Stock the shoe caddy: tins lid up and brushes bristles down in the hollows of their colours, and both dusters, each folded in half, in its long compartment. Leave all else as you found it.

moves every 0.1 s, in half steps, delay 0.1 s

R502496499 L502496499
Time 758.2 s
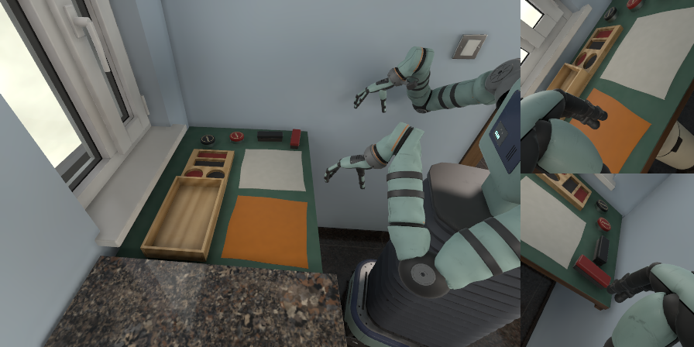C541 R602613468500600500407500538080t513490603i518589604m503590605e668618492 L562631387500600500592500462081t513510603i518411604m503410605e582624314

B502500503
B508501512
R499498498 B515502524
B523503536
R492500497 L492502497 B529504546
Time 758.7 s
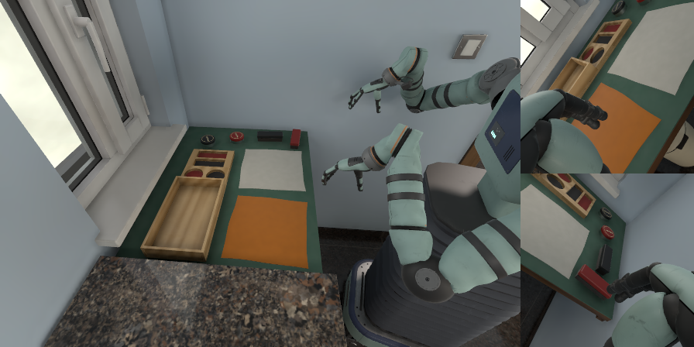C541 R594612466500600500406499533080t513490603i518589604m503590605e660618493 L558630383500600500594500467081t513510603i518411604m503410605e581624311

B535505555
B540507563
B544508569
B546508573
B547508576
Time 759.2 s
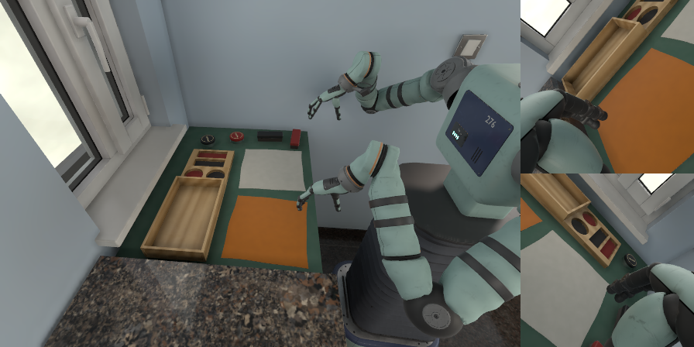C541 R552613449500600500401500510080t513490603i518589604m503590605e614618492 L536631360500600500599500490081t513510603i518411604m503410605e577624297

B547508575
B546508573
B544508570
B541507564
B536505556
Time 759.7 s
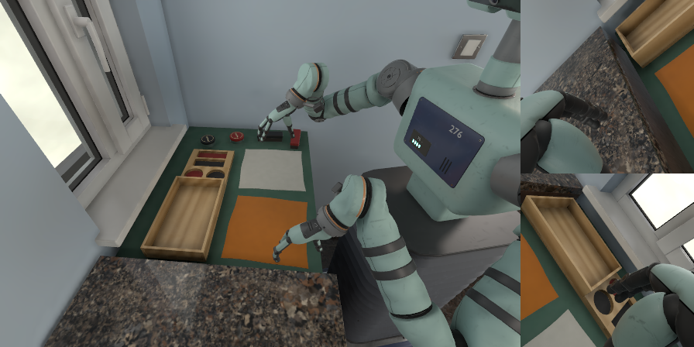C541 R510613417500600500402500482080t513490603i518589604m503590605e558617475 L520631327500600500598500518081t513510603i518411604m503410605e577624277

B530504548
B523504538
B517503526
B509501514
hold
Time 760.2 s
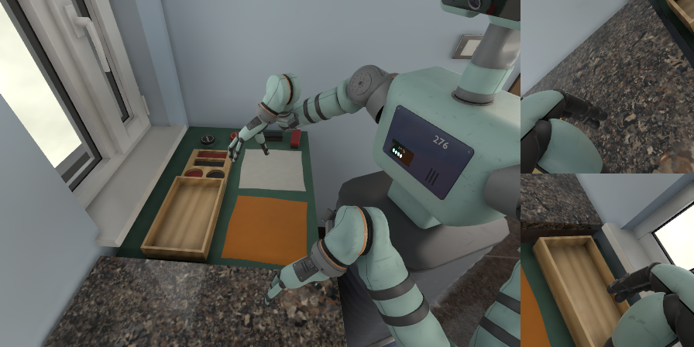C541 R492613395500600501405500467080t513490603i518589604m503590605e527617458 L515631307500600500595500532081t513510603i518411604m503410605e579624266

hold
hold
hold
hold
hold
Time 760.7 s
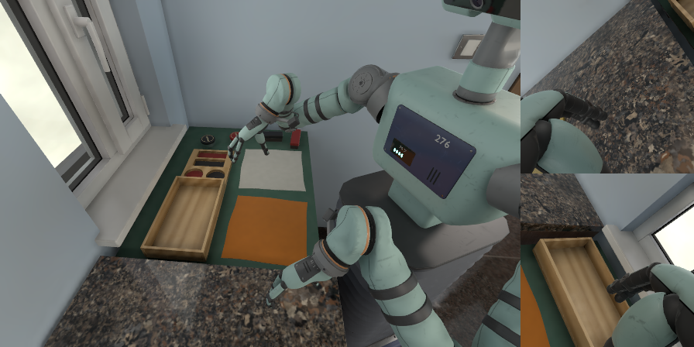C541 R492613395500600500406500467080t513490603i518589604m503590605e526618457 L516631308500600500595500533081t513510603i518411604m503410605e579624266

hold
hold
hold
hold
R493502517500506500500t500501500e510502511
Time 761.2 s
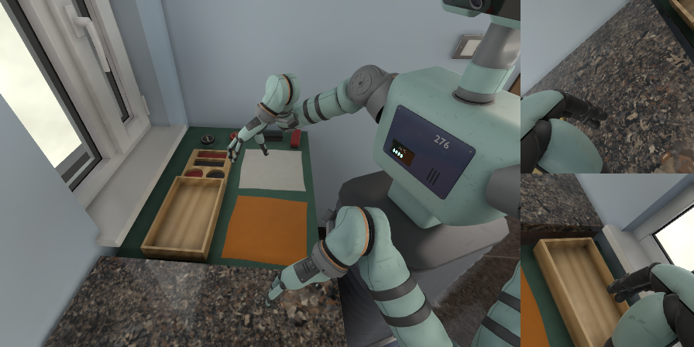C541 R492613395500600500406500467080t513490603i518589604m503590605e526618457 L516631308500600500595500533081t513510603i518411604m503410605e579624266

R482510536500512500500t500509503i500494502m500497501e521500528
R470516557500518500500t500502501i500498501m500498500e532498542
R461522575500524500500i500498501m500497500e541510538
R459524583501526502500t500498500e546526520
R457526584501528502500e542532508
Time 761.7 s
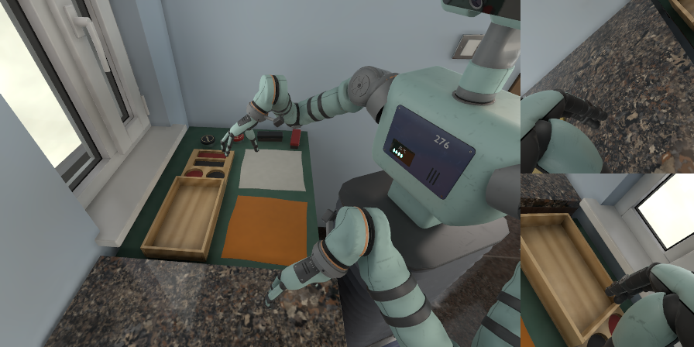C541 R484618409500600500402500482080t513493604i518586605m503587605e533618465 L515631308500600500595500533081t513510603i518411604m503410605e579624266

R457526584501528502500e535528503
R456526582501528502500e530522501
R456526582501528502500e522516500
R455526585501528502500e516510501
R458526586503528501500e510506502
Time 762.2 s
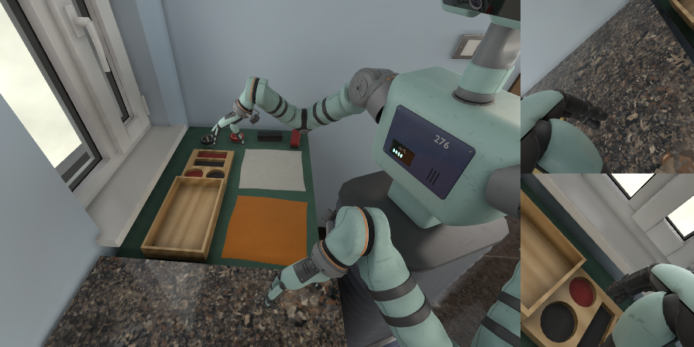C541 R471626433500600499400500509080t512493604i518586605m503586605e542625466 L515631307500600500595500533081t513510603i518411604m503410605e579624266

R457524584503530501500
R456526582501530502500
R456526582501528502500
R457524584501528502500
R457524584501528502500
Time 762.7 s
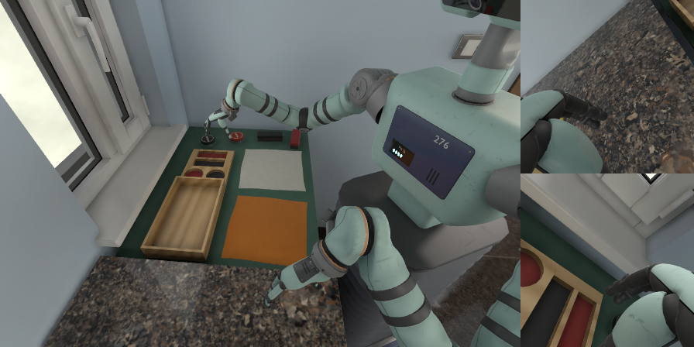C541 R458634456500600500406500535080t513493604i518586605m503586605e543625468 L515631308500600500595500533081t513510603i518411604m503410605e579624266

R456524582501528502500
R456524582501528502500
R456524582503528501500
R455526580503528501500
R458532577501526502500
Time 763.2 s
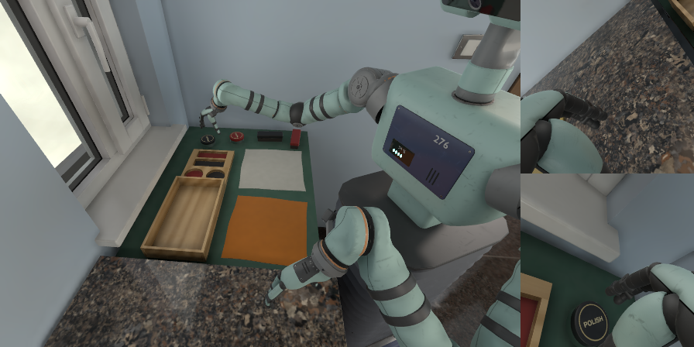C541 R446642480501600500419501558080t513493604i518586605m503586605e537619468 L515631308500600500595500533081t513510603i518411604m503410605e579624266

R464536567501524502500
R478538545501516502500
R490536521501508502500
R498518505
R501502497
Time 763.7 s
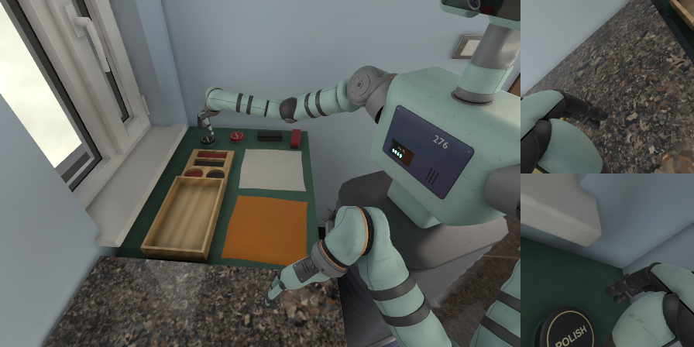C541 R439652494501600499429501570080t513493604i518586605m503586605e529613466 L515631308500600500595500533081t513510603i518411604m503410605e579624266

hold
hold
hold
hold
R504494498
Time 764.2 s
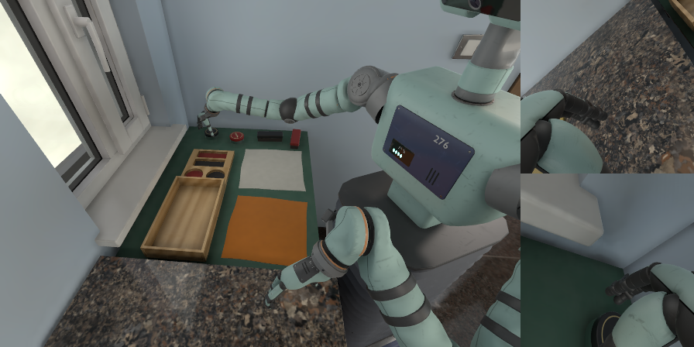C541 R438652493500600500429500570080t513493604i518586605m503586605e529613466 L515631308500600500595500533081t513510603i518411604m503410605e579624266

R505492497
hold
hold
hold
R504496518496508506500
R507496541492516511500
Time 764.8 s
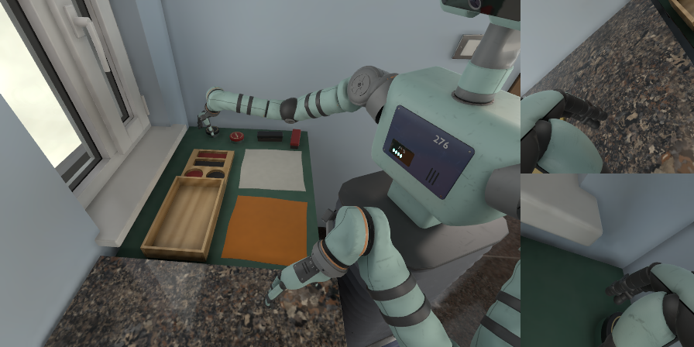C541 R439652493500600500429500570080t513493604i518586605m503586605e529614466 L515631308500600500595500533081t513510603i518411604m503410605e579624266

R512496564489524514500
R516498577487530518500
R515498566488526517500
R511496548493520513500
R506496526496510506500
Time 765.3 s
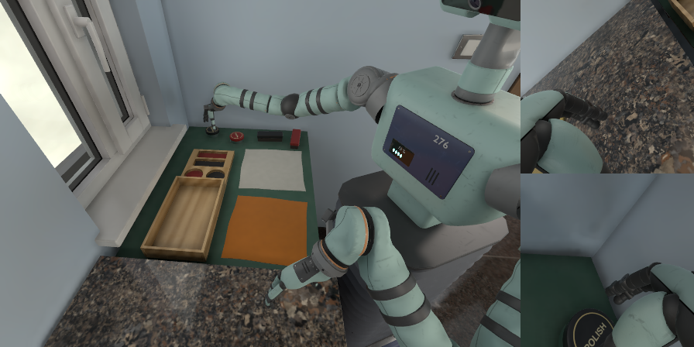C541 R441652509485598490445500584080t513493604i518586605m503586605e531611470 L515631308500600500595500533081t513510603i518411604m503410605e579624266

R503496505499504503500
R504496498
hold
R504498498
R504508498
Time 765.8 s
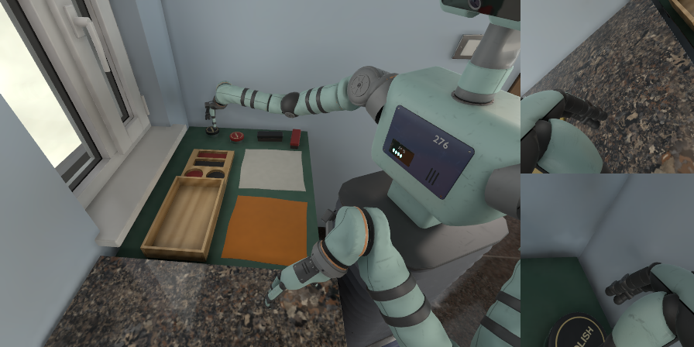C541 R441653513482598490450500586080t513493604i518586605m503586605e531610470 L515631308500600500595500533081t513510603i518411604m503410605e579624266

R504520498
R504528498
R504532498
R504530498
R504522498501498502500
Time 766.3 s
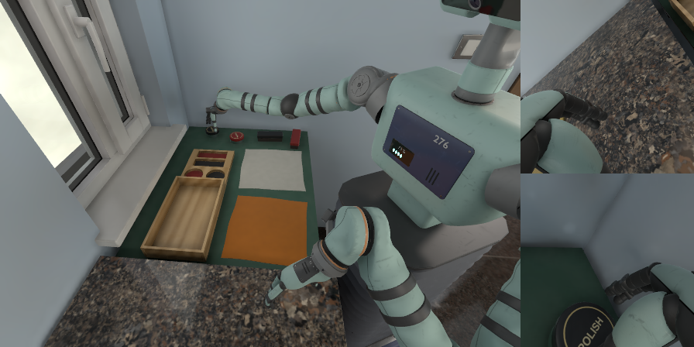C541 R441659513482598490450500586080t513493604i518586605m503586605e530611469 L515631308500600500595500533081t513510603i518411604m503410605e579624266

R504510498
R504500498500500500500
hold
hold
Rt500504500i500496500m500495500
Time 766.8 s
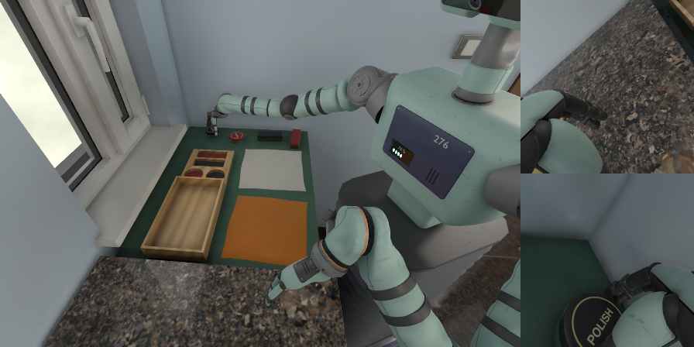C541 R441663513482598490449500586080t513493604i518586605m503586605e530611468 L515631308500600500595500533081t513510603i518411604m503410605e579624266

hold
Ri500496500
Ri500496500m500495500
Rt500502500i500496500m500495500
Ri500496500m500495500
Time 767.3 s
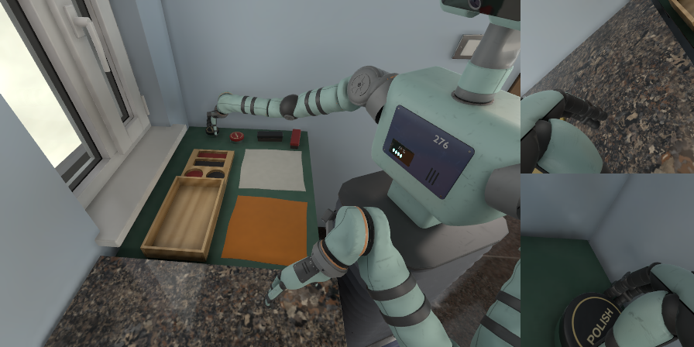C541 R441663513482598490449500586070t513497605i518580606m503580605e529611468 L515631308500600500595500533081t513510603i518411604m503410605e579624266

Rt500501499i500496500m500495500
Rt500504500i500496500m500495500
Rt500505500i500496500m500495500
Rt500503500i500496500m500499500
Rt500503500i500499500m500499500
Rt500511501i500495500m500497499
Rt501519500i500490500m500494499
Rt501521500i500488500m500493499
R504484498t501521499i500487499m500492499
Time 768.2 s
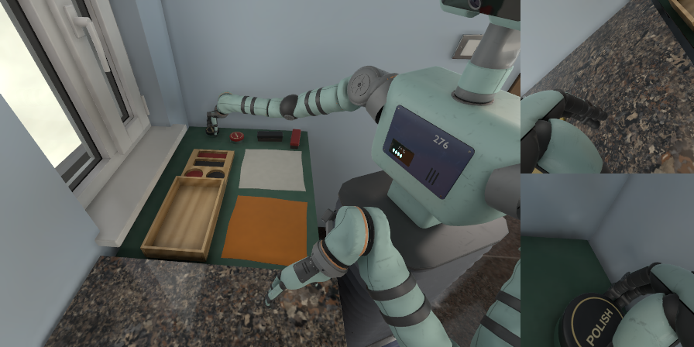C541 R441663513482598490449500586060t513501605i518574605m503574605e530611468 L515631308500600500595500533081t513510603i518411604m503410605e579624266

R502466499i499486499m500491499
R503444492
R508426480
R513432458500496500500e524512513
R515456428500494500500
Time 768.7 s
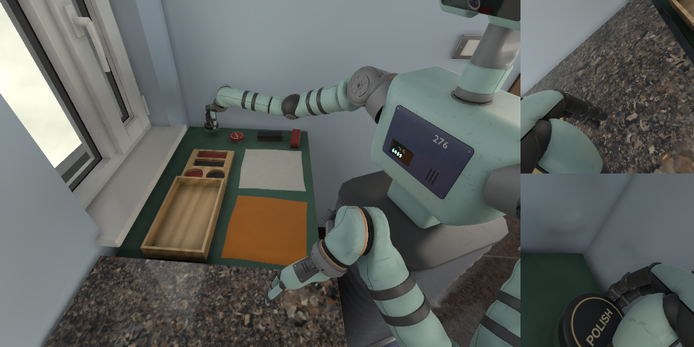C541 R441653511482598490449500586059t513501605i517574605m503573605e532612470 L515631308500600500595500533081t513510603i518411604m503410605e579624266

R519478408500494500500
R522490400500494500500
R520496396499494498500
R520498396497494499500
R520498396497494499500
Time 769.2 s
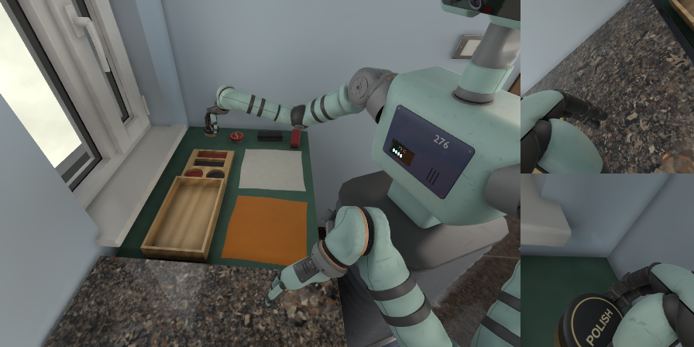C541 R446647487482598490445499583059t513501605i517573605m503573605e539623467 L515631308500600500595500533081t513510603i518411604m503410605e579624266

R522498395499494498500e507532465
R522498395500492500500
R520498396500492500500
R520498396499494498500
R520498396497494499500t499521499m501492499
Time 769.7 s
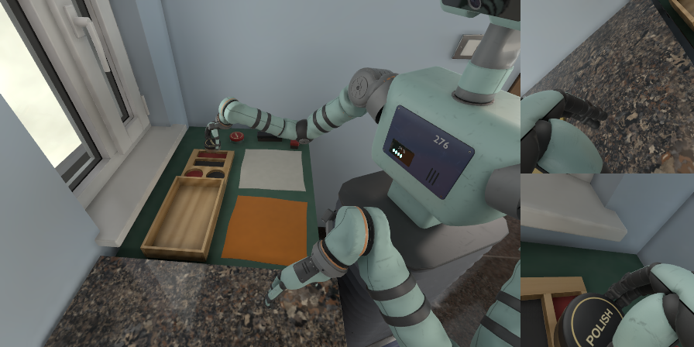C541 R451647459483598489440499580059t513501605i517573605m503573605e542632456 L515631308500600500595500533081t513510603i518411604m503410605e579624266

R519504399497494499500e500522451
R520512405500494500500e503518456
R516522429500494500500e509514469
R510534462e510508488
R506530486
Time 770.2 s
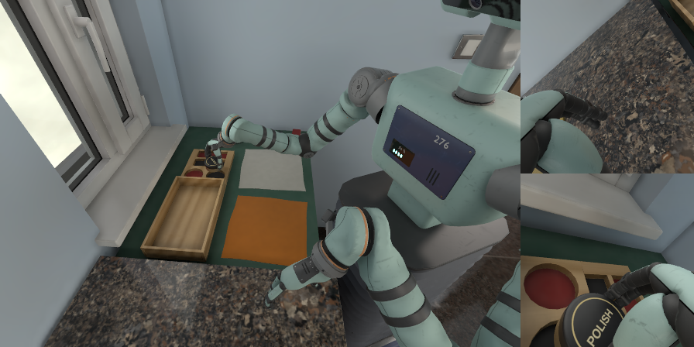C541 R456650434483598487436499577059t512501604i517573605m504574605e543638444 L515631307500600500595500533081t513510603i518411604m503410605e579624266

R503512496
Rt502521499
hold
hold
R501508502
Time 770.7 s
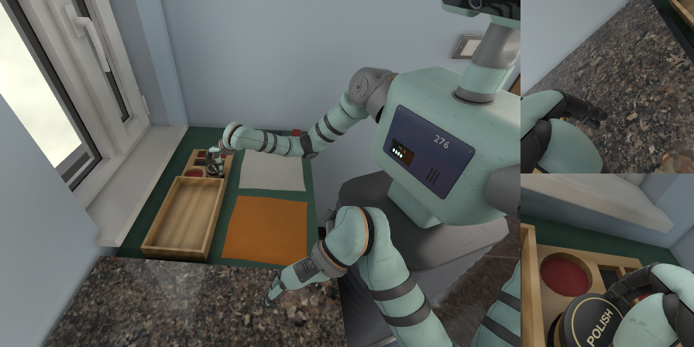C541 R456655432484598487435500576059t512501604i518573605m504573605e544639444 L515631308500600500595500533081t513510603i518411604m503410605e579624266

R499522503
R499526503
R501522502
R503512501
hold
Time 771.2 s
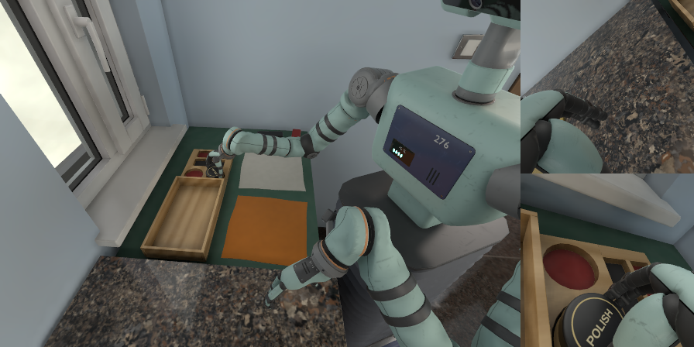C541 R455661432484598487435500576059t512501604i517573605m504573605e546639445 L515631308500600500595500533081t513510603i518411604m503410605e579624266

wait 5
R503498501
hold
hold
Rt500516500i500491500m500494500
Rt500505500i500497500m500498500
Rt500499500i500501500m500501500
Rt500499500i500501500m500501500
Rt500498500i500502500m500502500
Rt500498500i500502500m500503500
Rt500495500i500507500m500507500
Rt500493500i500509500m500511500
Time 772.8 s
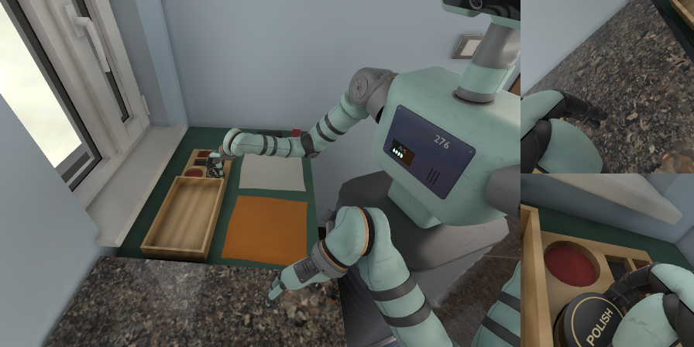C541 R456661432484598487435500576066t513498604i518576605m504576605e546639445 L515631307500600500595500533081t513510603i518411604m503410605e579624266

Rt500496500i500509500m500513500
Rm500512499
R501498502i500501500m499511499
Rm499510498
Rm498509499
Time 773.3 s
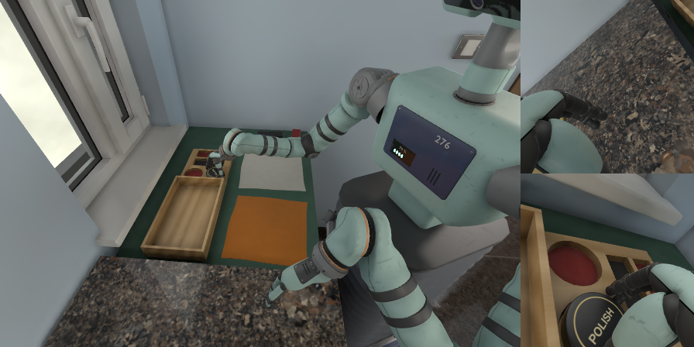C541 R456661432484598487435499576080t513493604i518586605m504585605e546639445 L516631307500600500595500533081t513510603i518411604m503410605e579624266

hold
R501492502m500498501
R503472501m500496501
R504450503m501494501
R508436525501500497500e485490505
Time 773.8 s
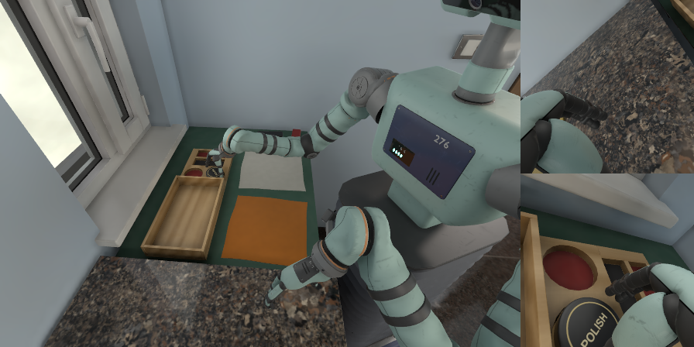C541 R455657433484598487435500576080t513493604i518586605m503589605e545639445 L515631308500600500595500533081t513510603i518411604m503410605e579624266

R513432554504498496500
R520452580506496495500m500499500
R524480598505496493500
R527494603505496493500
R527496603505498493500e528480564
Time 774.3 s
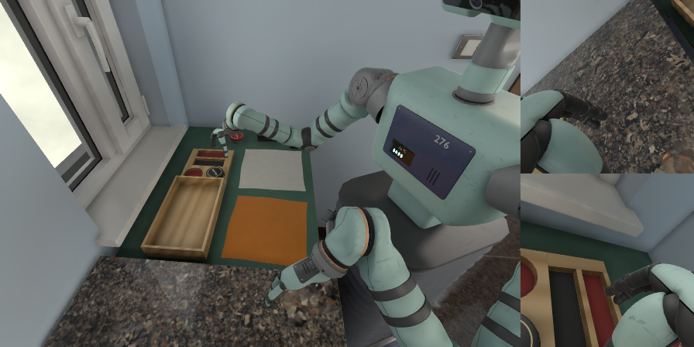C541 R460646452489599490433500574080t513493604i518586605m504586605e546636452 L515631308500600500595500533081t513510603i518411604m503410605e579624266

R525496604508498494500
R525496604508496494500
R526496601508496494500
R526496601508496494500
R525502599505496493500
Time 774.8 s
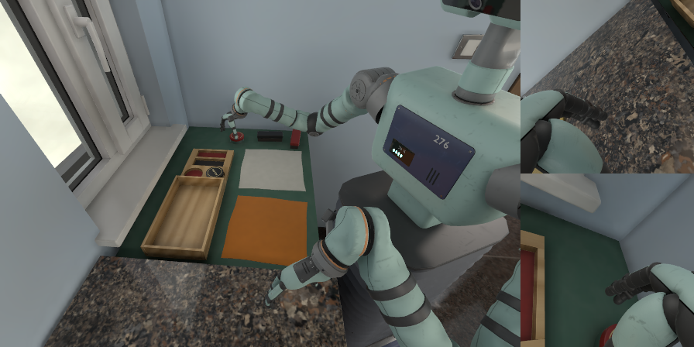C541 R467647481496600496430500572080t513493604i518586605m504586605e554630469 L515631308500600500595500533081t513510603i518411604m503410605e579624266

R525510590506498495500
R518524563505498497500
R510532533504500498500
R506520513
hold
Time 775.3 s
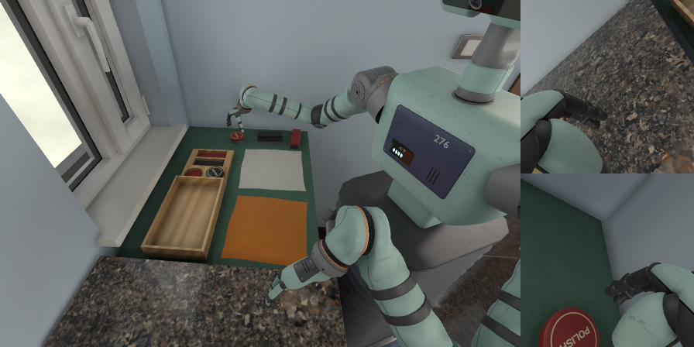C541 R471653500500600500429500571080t513493604i518586605m504586605e560625476 L515631308500600500595500533081t513510603i518411604m503410605e579624266

hold
hold
hold
hold
R501516497500498500500
R503538496
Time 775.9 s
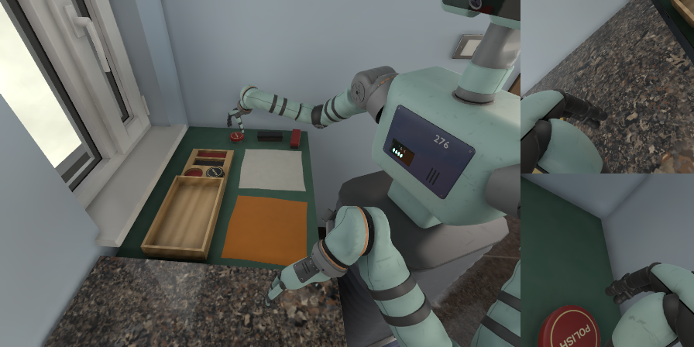C541 R471653500500600500429500571080t513493604i518586605m504586605e560626476 L515631308500600500595500533081t513510603i518411604m503410605e579624266

R503544496
R503538496
R502522499
hold
hold
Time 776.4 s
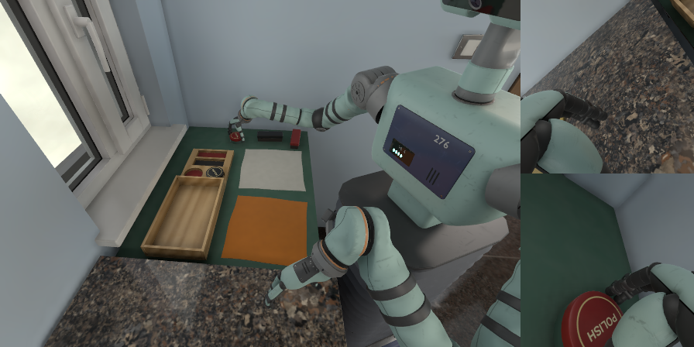C541 R471663499500600500429500570080t513493604i518586605m504586605e562628474 L515631308500600500595500533081t513510603i518411604m503410605e579624266

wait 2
Rt500504500i500497500m500498500
Rt500506500i500495500m500495500
R504496498i500495500
Rt500505500i500496500m500495500
Rt500505500i500495500m500495500
Rt500506500m500495500
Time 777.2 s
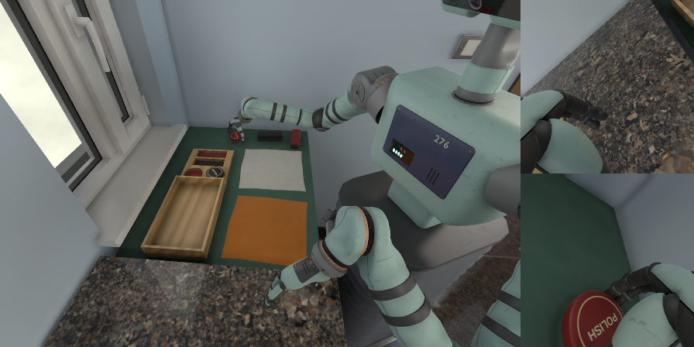C541 R471663499500600500429500570068t513500604i518580605m504581605e562628474 L515631308500600500595500533081t513510603i518411604m503410605e579624266

Rt500506500i500496500m500495500
Rt500501500i500501500m500495500
Rt500502500i500499500m499500500
Rt500509501i500495501m500498500
Rt500518500i500489501m500496500
Rt501522499i499487500m500493499
R502492499
R502474499
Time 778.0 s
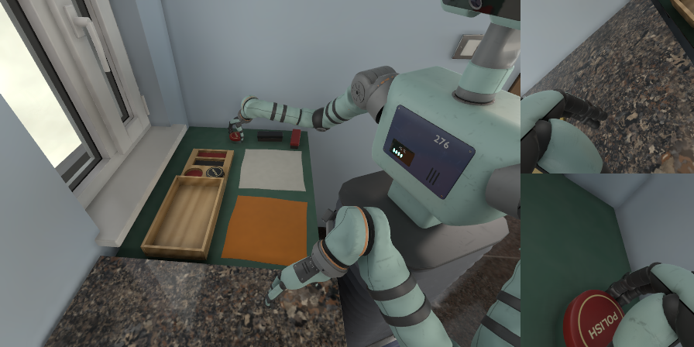C541 R471663499500600500429500570060t513504605i518577606m503577605e562628474 L515631308500600500595500533081t513510603i518411604m503410605e579624266

R501452497i500487500
R495434485e484484508
R484426468
R471444443
R458472420
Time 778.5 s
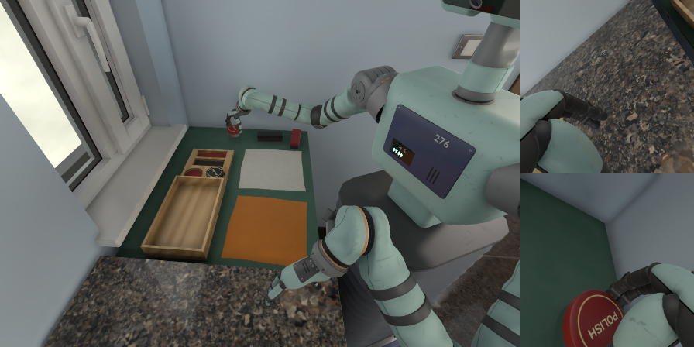C541 R469651496500600500429500570059t513504605i518577606m503576605e558625475 L515631308500600500595500533081t513510603i518411604m503410605e579624266

R450486409
R449492407
R449496407
R451496406
R451496406
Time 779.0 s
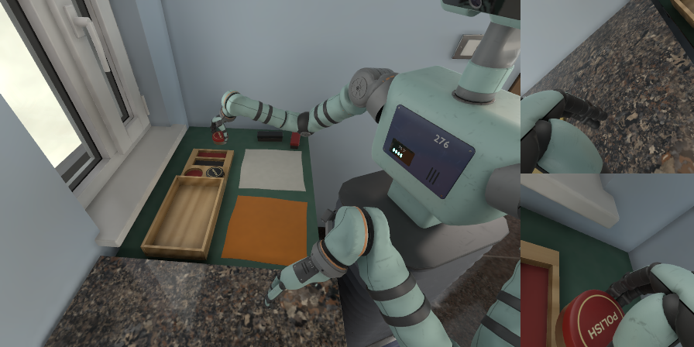C541 R456647472500600500429500570059t513504605i518577606m503576605e543628463 L515631308500600500595500533081t513510603i518411604m503410605e579624266

R451496406
R451496406e443488444
R449498407e445482443
R452504412e451480442
R458512420e460480446
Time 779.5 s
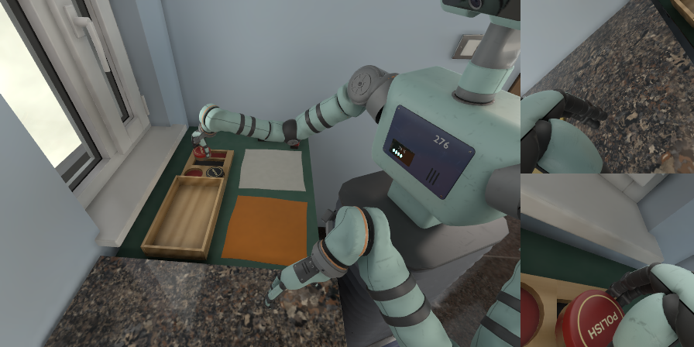C541 R441648446500600500429500570059t513504605i518577606m503576605e527626447 L515631308500600500595500533081t513510603i518411604m503410605e579624266

R476526447e476488465
R490534476e493498486
R499522494
R503506501
hold
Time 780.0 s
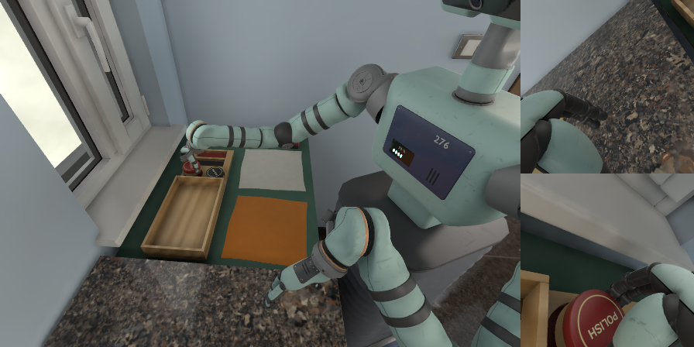C541 R434655434500600500429500570059t513504605i518577606m503576605e522623439 L515631307500600500595500533081t513510603i518411604m503410605e579624266

hold
R504496498
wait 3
R504496498
hold
Rt500520498i499487500m501494500
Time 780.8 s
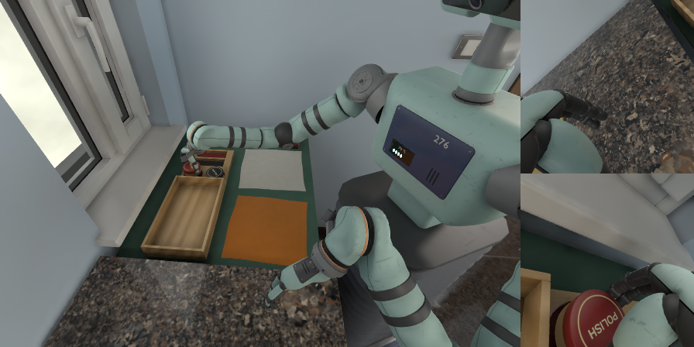C541 R434655434500600500429500570059t513504605i518577606m503576605e522623439 L515631308500600500595500533081t513510603i518411604m503410605e579624266

hold
R503502501
R504514503
R504522503
R504522503
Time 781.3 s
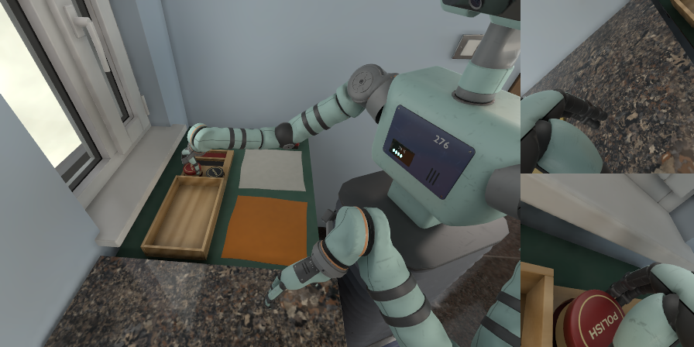C541 R434658434500600500429500570059t512504604i518577606m504577605e522624439 L515631308500600500595500533081t513510603i518411604m503410605e579624266

R503516501
hold
hold
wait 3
Rt502520499m501493500
hold
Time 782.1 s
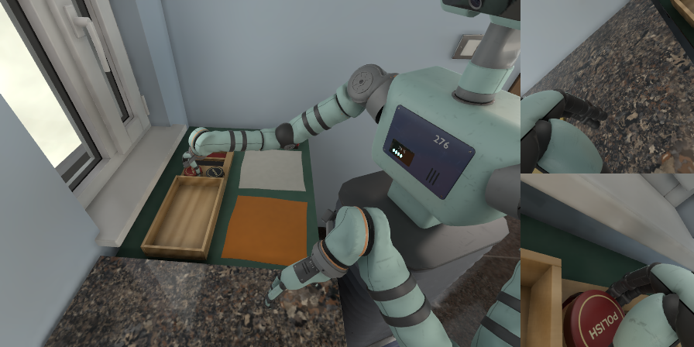C541 R434661434500600500429500570059t512504604i518577606m504577605e523624439 L515631308500600500595500533081t513510603i518411604m503410605e579624266

hold
Rt501515499i499490500m500495499
Rt500505500i500497500m500498500
Rt500499500i500501500m500501500
Rt500499500i500501500m500501500
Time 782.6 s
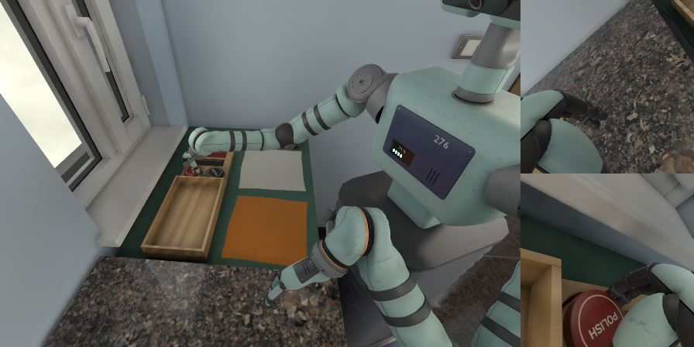C541 R434661434500600500429500570060t512504604i518577605m504577605e523624439 L515631308500600500595500533081t513510603i518411604m503410605e579624266

Rt500498500i500502500m500502500
Rt500498500i500502500m500503500
Rt500493500i500506500m500506500
hold
Ri500503500
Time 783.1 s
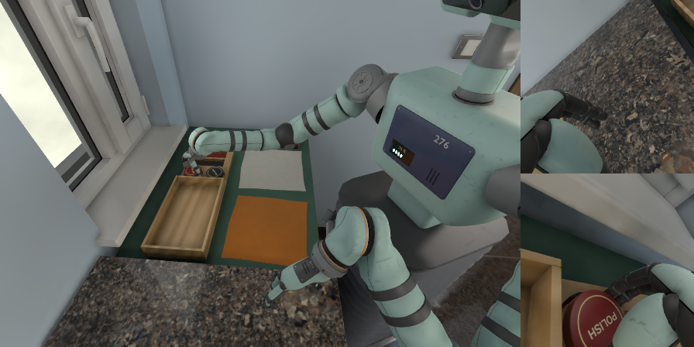C541 R434661434500600500429500570071t512498605i518582605m504582606e523624439 L515631308500600500595500533081t513510603i518411604m503410605e579624266

hold
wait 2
R502490499
R503472501
R506454504500502500500
R521438516500508500500
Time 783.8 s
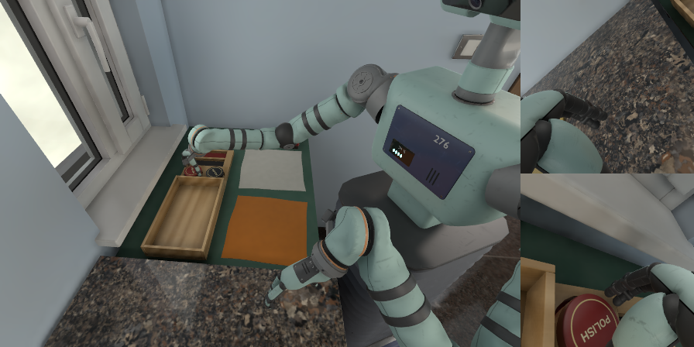C541 R434657435500600500429500570076t512495604i518584605m504584606e523624439 L515631308500600500595500533081t513510603i518411604m503410605e579624266

R540430531500512500500
R560452548500516500500e527520518
R574480564502522499500e542530522
R580494570501524497500e546536517
R581498569501526497500e548534512
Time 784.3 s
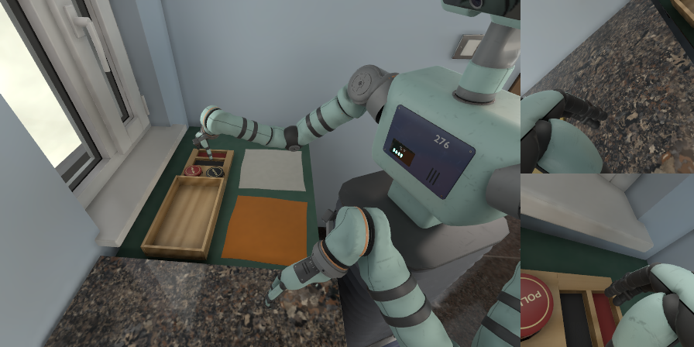C541 R448646447499600500440500580076t512495604i518584605m504584606e529629443 L515631308500600500595500533081t513510603i518411604m503410605e579624266

R580498567502526499500e549532509
R580496567502524499500e549528509
R581498569501524497500e547526508
R581498569501526497500e546522506
R581500569501526497500
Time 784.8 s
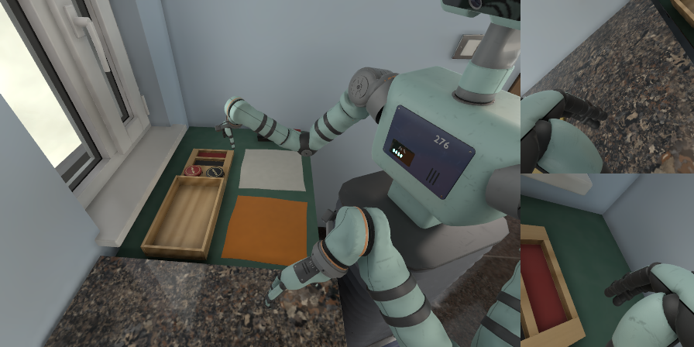C541 R470646466500600500460500592076t512495604i518584605m504584606e543638446 L515631308500600500595500533081t513510603i518411604m503410605e579624266

R581500569502524499500
R581500569502524499500
R581498569499526498500e540510513
R580498567499526498500
R580498567502524499500
